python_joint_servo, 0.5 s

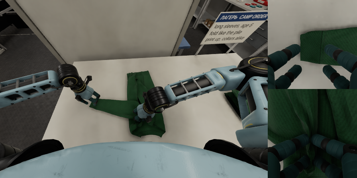R joints 89 36 -110 138 -108 65 9, 260 -37 27, -2 21 -98, 10 -97 -21, 0, tips 19 -10 129, 19 6 128, -19 7 128, -19 -9 129. L joints 75 75 -87 134 -101 85 -41, 347 247 50, 0 0 -100, -17 -98 0, 34, tips 19 25 131, 19 -25 131, -19 -25 132, -19 25 132. Torso joints 642. Base. Head 0 57. Camera 122 1 528, 54 0 -84, 0 -100 0
right.servo_j([1.558, 0.636, -1.916, 2.417, -1.884, 1.136, 0.154])
right.gripper.move(0.000)
right.move_thumb(0.019, -0.010, 0.129)
right.move_index(0.019, 0.006, 0.128)
right.move_middle(-0.019, 0.007, 0.128)
right.move_ring(-0.019, -0.009, 0.129)
left.servo_j([1.302, 1.302, -1.510, 2.331, -1.760, 1.476, -0.710])
left.gripper.move(0.034)
left.move_thumb(0.019, 0.025, 0.131)
left.move_index(0.019, -0.025, 0.131)
left.move_middle(-0.019, -0.025, 0.132)
left.move_ring(-0.019, 0.025, 0.132)
torso.move(0.642)
base.move(0.000, 0.000, 0.000)
head.move(0.000, 1.000)

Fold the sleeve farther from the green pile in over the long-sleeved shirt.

right.move_thumb(0.019, 0.009, 0.119)
right.move_index(0.019, -0.021, 0.110)
right.move_middle(-0.019, -0.021, 0.110)
right.move_ring(-0.019, 0.021, 0.109)
left.servo_j([1.268, 1.281, -1.534, 2.316, -1.806, 1.444, -0.695])
left.move_index(0.019, -0.024, 0.131)
left.move_ring(-0.019, 0.025, 0.131)
